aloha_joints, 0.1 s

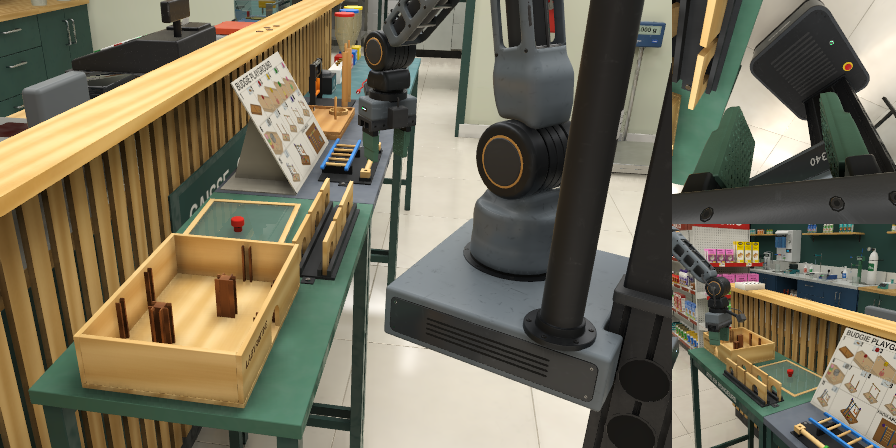R joints 22 5 128 0 47 8, 369 -125 208, 0 -1 -100, -50 -87 1, 52. Torso joints 529. Base. Camera -223 924 600, 51 -76 -41, -83 -56 1
[0.382, 0.092, 2.238, -0.008, 0.813, 0.143, 0.55, 0.529, 0.000, 0.000, 0.000]

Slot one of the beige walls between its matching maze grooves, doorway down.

[0.243, 0.153, 2.280, 0.004, 0.708, 0.491, 0.55, 0.529, 0.000, 0.000, 0.000]
